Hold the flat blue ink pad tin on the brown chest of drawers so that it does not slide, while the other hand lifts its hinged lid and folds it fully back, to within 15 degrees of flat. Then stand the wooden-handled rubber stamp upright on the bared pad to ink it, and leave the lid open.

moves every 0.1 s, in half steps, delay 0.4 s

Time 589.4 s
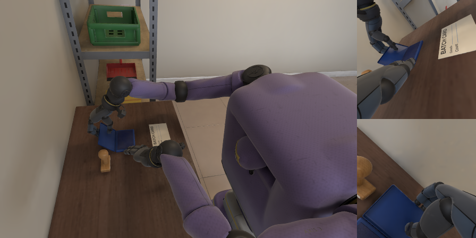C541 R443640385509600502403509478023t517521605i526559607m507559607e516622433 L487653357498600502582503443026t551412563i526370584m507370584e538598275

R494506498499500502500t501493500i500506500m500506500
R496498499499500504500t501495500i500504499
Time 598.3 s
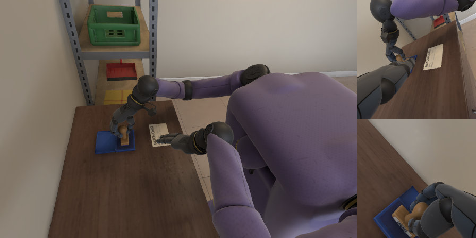C541 R463637384501600500407501462009t516531604i526555605m507555605e524628446 L516631353500600500582500443026t551412563i526370585m507370585e541583264

hold
Rt501507498i500494498m500498500
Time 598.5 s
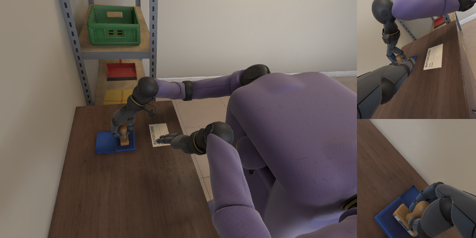C541 R463637384500600500407500462007t516531604i526554605m507554605e525628446 L516631353500600500582500443026t551412563i526370585m507370585e541583264

hold
hold
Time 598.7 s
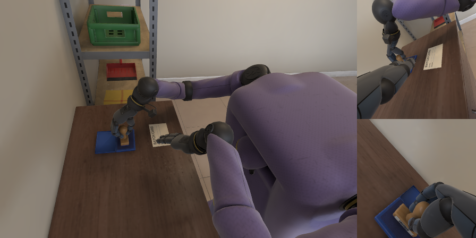C541 R463637384500600500407500462007t516531604i526554605m507554605e524628446 L516631353500600500582500443026t551412563i526370585m507370585e541583264

hold
R502498501t501504499i500497499m500499500
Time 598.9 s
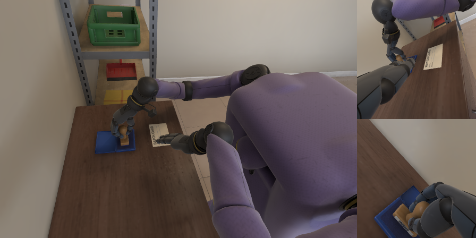C541 R463637384500600500407500462007t516531604i526553605m507553605e524628446 L516631353500600500582500443026t551412563i526370585m507370585e541583264

Rt500499500i500501500m500501500
Rt500498500i500503500m500503500
Rt500496500i500505500m500505500
Rt500488500i500511500m500511500
Rt501487501i500509501m500509501
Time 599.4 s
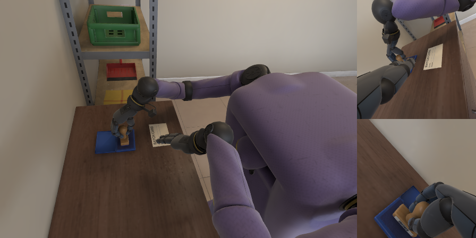C541 R463637384500600500407500462008t516530604i526554606m507554606e524628446 L516631353500600500582500443026t551412563i526370585m507370585e541583264

hold
hold
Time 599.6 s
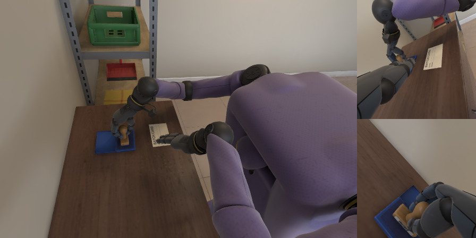C541 R463637384500600500407501462013t516528604i526556606m507556606e525628446 L516631353500600500582500443026t551412563i526370585m507370585e541583264

Ri500501500m500501500
hold
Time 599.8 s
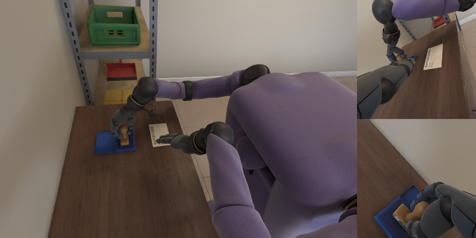C541 R463637384501600500407501462028t516520605i526563606m507563606e525628447 L516631353500600500582500443026t551412563i526370585m507370585e541583264

R503488499t500489500i500510500m500510500
R503474499
